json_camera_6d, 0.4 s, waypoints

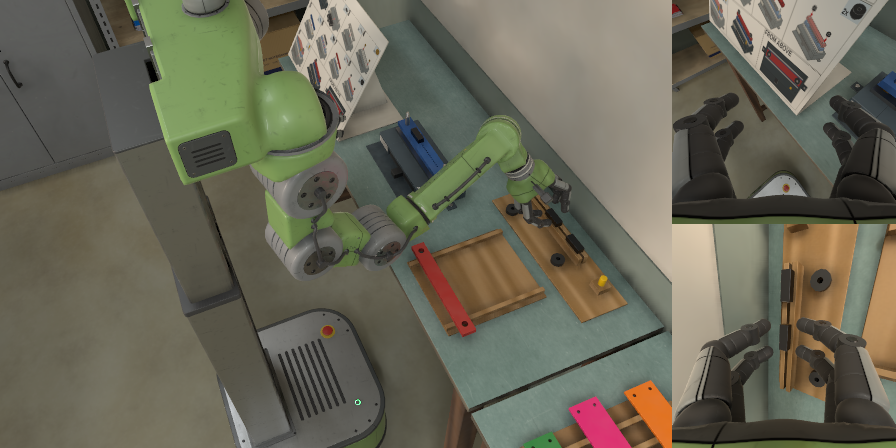R 462 -30 1328, 60 53 60, -75 63 20, 28, tips 18 -22 146, 18 22 147, -18 22 147, -18 -22 146. L -43 -256 1543, 30 -22 93, 94 21 -26, 101, tips 18 59 146, 18 -58 147, -18 -58 146, -18 59 147. Base. Camera 1999, -8 -62 -78
{"right": {"position": [0.462, -0.030, 1.328], "rotation": [0.272, 0.567, -0.777, -0.749, 0.632, 0.199], "gripper": 0.028, "thumb": [0.018, -0.022, 0.146], "index": [0.018, 0.022, 0.147], "middle": [-0.018, 0.022, 0.147], "ring": [-0.018, -0.022, 0.146]}, "left": {"position": [-0.043, -0.256, 1.543], "rotation": [0.137, -0.954, -0.267, 0.943, 0.208, -0.259], "gripper": 0.101, "thumb": [0.018, 0.059, 0.146], "index": [0.018, -0.058, 0.147], "middle": [-0.018, -0.058, 0.146], "ring": [-0.018, 0.059, 0.147]}, "base": [0.000, 0.000, 0.000]}

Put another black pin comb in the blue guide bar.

{"right": {"position": [0.483, -0.028, 1.358], "rotation": [0.354, 0.688, -0.634, -0.919, 0.382, -0.099], "gripper": 0.027, "thumb": [0.018, -0.021, 0.146], "index": [0.018, 0.022, 0.147], "middle": [-0.018, 0.021, 0.147], "ring": [-0.018, -0.021, 0.146]}, "left": {"position": [-0.043, -0.256, 1.543], "rotation": [0.137, -0.954, -0.268, 0.943, 0.208, -0.259], "gripper": 0.101, "thumb": [0.018, 0.058, 0.146], "index": [0.018, -0.058, 0.146], "middle": [-0.018, -0.058, 0.146], "ring": [-0.018, 0.059, 0.147]}, "base": [0.000, 0.000, 0.000]}
